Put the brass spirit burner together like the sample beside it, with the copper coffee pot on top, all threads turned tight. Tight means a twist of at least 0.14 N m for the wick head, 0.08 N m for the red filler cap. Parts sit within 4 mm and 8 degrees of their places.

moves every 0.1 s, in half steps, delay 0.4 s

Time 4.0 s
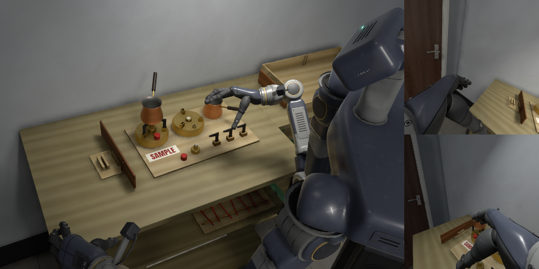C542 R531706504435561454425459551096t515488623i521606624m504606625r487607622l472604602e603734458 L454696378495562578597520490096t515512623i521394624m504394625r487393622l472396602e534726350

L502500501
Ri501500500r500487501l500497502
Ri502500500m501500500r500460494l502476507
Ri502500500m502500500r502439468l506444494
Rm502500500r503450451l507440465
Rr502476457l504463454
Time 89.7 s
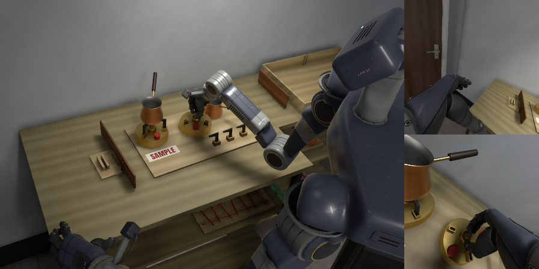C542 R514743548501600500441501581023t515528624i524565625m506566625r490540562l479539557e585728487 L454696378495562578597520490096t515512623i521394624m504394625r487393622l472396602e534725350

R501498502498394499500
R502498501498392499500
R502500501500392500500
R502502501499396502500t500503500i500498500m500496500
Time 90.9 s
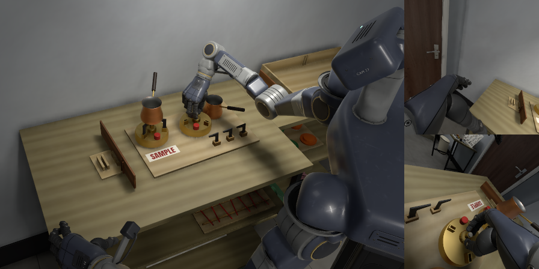C542 R513744549500600500449500414012t515533624i524561625m506559625r490540566l479539559e575702518 L454696378495562578597520490096t515512623i521394624m504394625r487393622l472396602e534726351

R502502499500528500500t500507498i499498499m499495498r500500497
R502506499500554500500t500504499i500498500m500497499l501500497
R502506499500580500500t501506499i500497500m500496499r500500497
R503504497500600500500t502506498r500500497l501501498
R503506497500608500500t503508497i499497499m500495498l500500498
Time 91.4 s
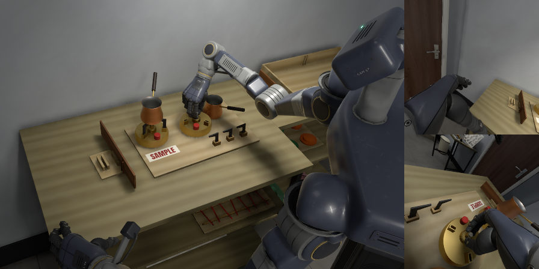C542 R513744549500600500445500417009t515535624i523560625m506558625r490540565l478540558e576704517 L454696378495562578597520490096t515512623i521394624m504394625r487393622l472396602e534726351

R503506497500608500500t503509497i499496499r500500497l500500498
R503506497500608500500t503510497m499494498l500500498
R503508497498608499500i499496498r500501497l500501498
R503508497498608499500l500501498
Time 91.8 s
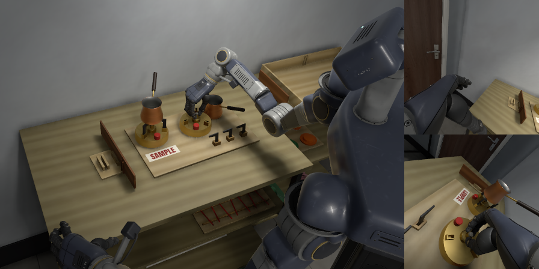C542 R514745549500600500406500467008t514536624i524559625m506558625r490540561l479540555e585720504 L454696378495562578597520490096t515512623i521394624m504394625r487393622l472396602e534725350

R503508497501608498500m500495498l500501498
R501508496501608498500i499495499m500496498r499501499e484504478
R501508496498608499500e470494497
R501508498498608499500
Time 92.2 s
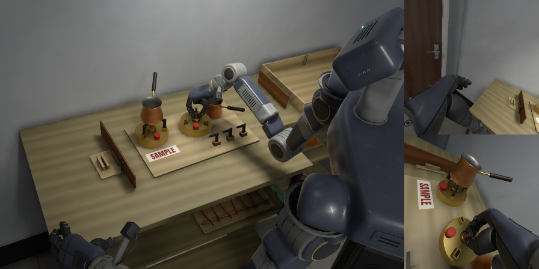C542 R514745548500600500412500547007t515536623i524559625m506556625r490541558l479541553e588728489 L454696378495562578597520490096t515512623i521394624m504394625r487393622l472396602e534725351

R501508498499608498500r500502499l500501499
R501508498499608498500
R500508500501606498500t502507498i499497499m500497499r500501499
R502506501501592498500t501503500i500499500m500499500r500499500l500499501
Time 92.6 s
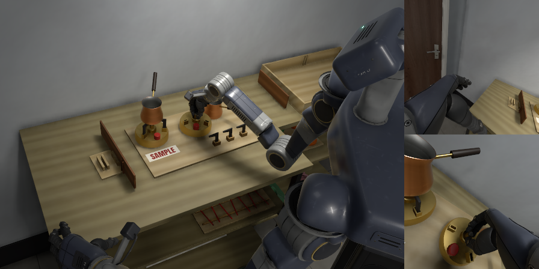C542 R514745548499600499474500597006t515537623i524559625m506556625r490542557l478541551e581727487 L454696378495562578597520490096t515512623i521394624m504394625r487393622l472396602e534726351

R502502499499566498500t500499500i500501500m500501500
R502496499498512499500t500498500i500503500m500503500r500499501
R502490499498458499500t501497500i500504500m500504500
R504488499500422500500t501496500i500504500m500504500
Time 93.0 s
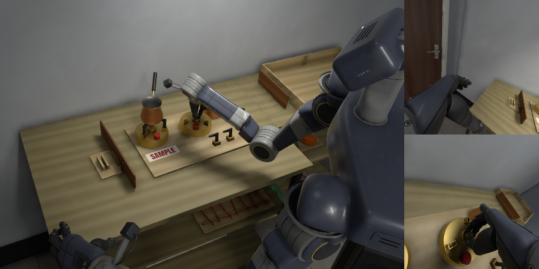C542 R513745548499600501551500586007t515536624i523559625m506556625r490543556l478542551e564718490 L454696378495562578597520490096t515512623i521394624m504394625r487393622l472396602e534726351

R504492499500402500500t500496500i500503500m500506500r500498503l500500502
R504496499500394500500t500496500i500502500r500499506l500500503e576538489
R502498499500392500500i500502500m500504500l501499503
R502500501500392500500i500501501r500500503l501498504
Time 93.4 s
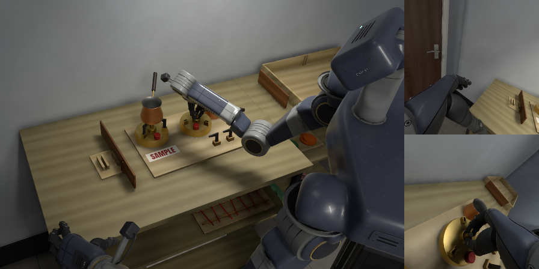C542 R513744548500600500547500588013t515533624i524562625m506560625r490542557l478541552e569721489 L454696378495562578597520490096t515512623i521394624m504394625r487393622l472396602e534726350

R502500501500394500500r500500502
R502500501500394500500r500500502l501499504
R503500503499392502500r500500502l500500502
R503498505499392502500r500500502l500500502
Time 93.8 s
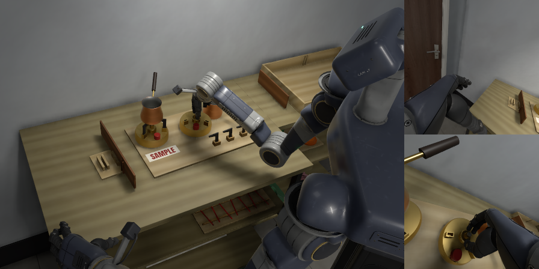C542 R514743548501600499468501595022t515529624i524565625m506565625r490541562l478540555e584728487 L454696378495562578597520490096t515512623i521394624m504394625r487393622l472396602e534726350

R501498502500394500500l500500501
R500500500498392499500r500500501
R499500502498392499500
R501500502500392500500
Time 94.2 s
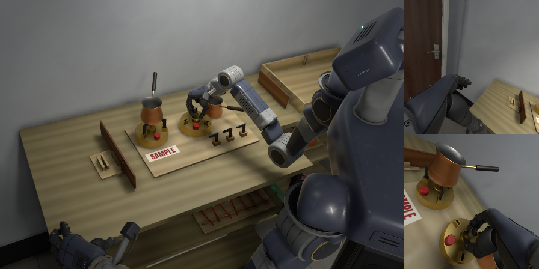C542 R514743548501600500414501551022t515528624i524565626m506566625r490540564l479539559e587728490 L454696378495562578597520490096t515512623i521394624m504394625r487393622l472396602e534726350

R502500501499396502500t500503501i500495500m501497501
R501502498498410501500t500504501i500494500m501496501
R501504498500430500500t500504500i500494499m500495500
R502502499500462500500t500506500i500496500m500494500
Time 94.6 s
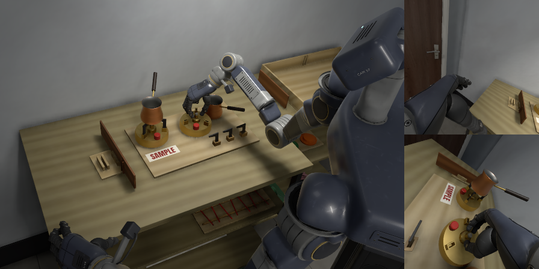C542 R514744549501600501408501462022t515528624i524565626m506566625r490540566l478539560e582715509 L454696378495562578597520490096t515512623i521394624m504394625r487393622l472396602e534726350

Rt500504499i500497499m500498499
Rt501507498i499496499m500497499r500500498l501501498
R502498501502500501500t501509497i499495498m499497498r500500497
Rl501500497
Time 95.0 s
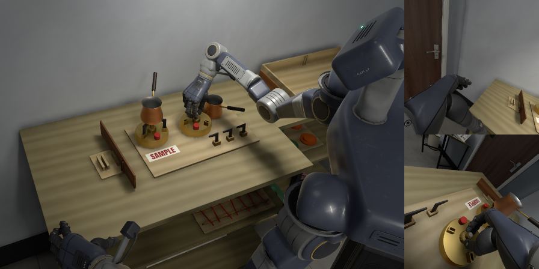C542 R513745549500600500447500415013t515532625i524559625m506561626r490540566l478539560e574702518 L454696378495562578597520490096t515512623i521394624m504394625r487393622l472396602e534726351

R501498498500504500500i499494498m500496498r500500497l500500498
R501502498500528500500t500506498i499495499m500497499r500500497l500500498
R502506499502556501500t500505499i499496499m500499500r500500497l500500498e539552474
R503506497502580501500r500500497l500501498
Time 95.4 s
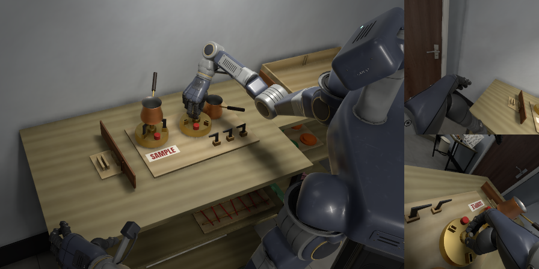C542 R514745549500600500448500414008t515536624i524558625m506559625r490540564l479540558e574702518 L454696378495562578597520490096t515512623i521394624m504394625r487393622l472396602e534726350

R502508499500598500500t502504499r500501498l500501498
R502508499499608502500i500498500
R502508501500610500500t503504499i500499500r500502499
R502508501500608500500r500501500
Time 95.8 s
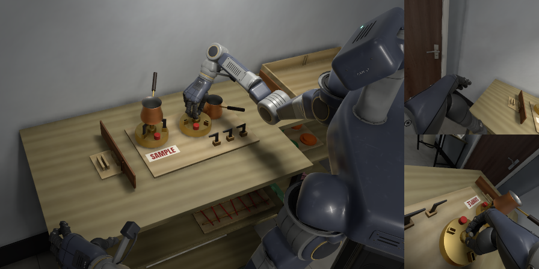C542 R514745549500600501426501433007t513536624i524557625m506559625r490540560l479540555e581712512 L454696378495562578597520490096t515512623i521394624m504394625r487393622l472396602e534726350

R502508501500608500500i500501500
R502508501501608498500m500499500l500500501
R504508501501606498500t501503499
R503506503500592500500t500501500i500500501m500499500l501500500
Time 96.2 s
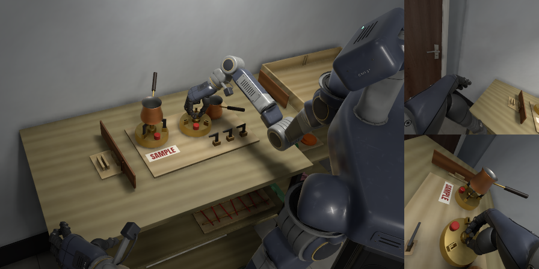C542 R514745548500600500400500507007t513535624i524555625m506560625r490542559l479541553e588725496 L454696378495562578597520490096t515512623i521394624m504394625r487393622l472396602e534726350

R506502502500568500500t500499500i500501500m500501500l500500499
R506496502501520498500t500497500i500502500m500502500
R505490504501474498500t500496500i500504500m500503500
R503486503500442500500t500494500i500507500m500505500l500500501
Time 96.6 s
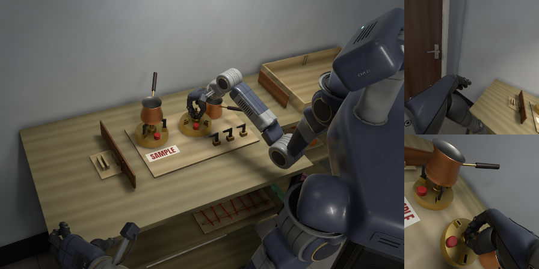C542 R513745548500600500435500576008t515535624i524555625m506561625r490542559l478541554e586729487 L454696378495562578597520490096t515512623i521394624m504394625r487393622l472396602e534726350

R504490501500426500500t500488500i500515500m500511500r500498503
R502496501500420500500m500509500r500499505l500500502
R501500502500422500500t501493500
R501500502500432500500r500501503l500500502
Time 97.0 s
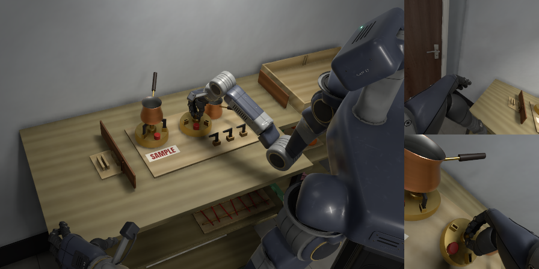C542 R514744548501600500437500578014t514532624i524559625m506563625r490542559l478541553e586728488 L454696378495562578597520490096t515512623i521394624m504394625r487393622l472396602e534726351

R502502501500448500500r500500502
R501502498500470500500l500500502
R501500498r500499501e505494512
Rr500499501l501499503
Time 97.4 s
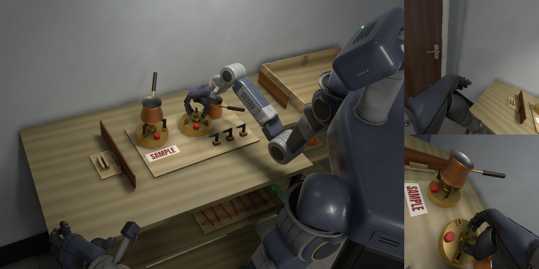C542 R514743549501600501405500530037t515521624i524572625m506573625r490541564l478541555e587725495 L454696378495562578597520490096t515512623i521394624m504394625r487393622l472396602e534726350

hold
R502502499l501499502
R502510499499500502500
R504516499t500502500i500498500m500498500
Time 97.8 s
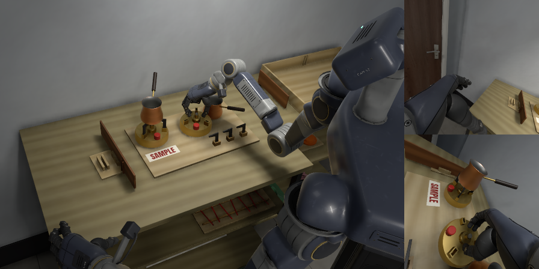C542 R513744548501600501401501511037t515521624i524573625m506573625r490541565l478541557e587724498 L454696378495562578597520490096t515512623i521394624m504394625r487393622l472396602e534726350

R504516499t500505499i499499500l500500499
R502510501t500502500i500498500l500499500
R502506501t500505499i500498500m500498499l500500499
Rt500499500i500499500m500499500l500500501
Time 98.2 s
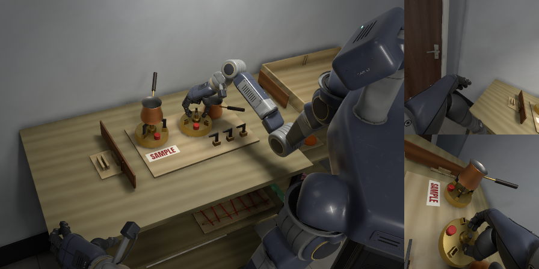C542 R514745548500600500401500511037t515521624i524573625m506573625r490540566l479539560e588725497 L454696378495562578597520490096t515512623i521394624m504394625r487393622l472396602e534725351

Rt500503500i500499500m500498500l500501500
Rt500498501i500501501m500501501
R501498498i500501500
Rm500501500l500499500
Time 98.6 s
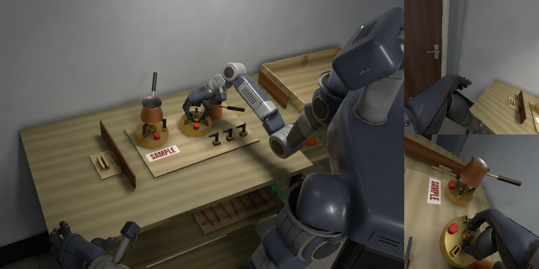C542 R514748549500600500401500512031t515525624i524570625m506570625r491540566l479539559e588725496 L454696378495562578597520490096t515512623i521394624m504394625r487393622l472396602e534725351

R501498498
R501496498
hold
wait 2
Rt500506500i500496500m500495500
